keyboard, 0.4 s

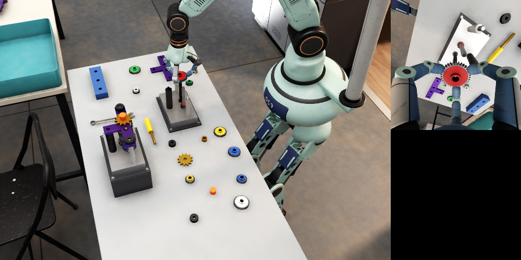R -52 986 1144, 0 100 0, -95 0 -31, 48, tips 0 -32 136, 27 16 136, -27 17 135. Base. Camera 1147, 0 75 67, 100 -1 0

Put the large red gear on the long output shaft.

> f42 x15
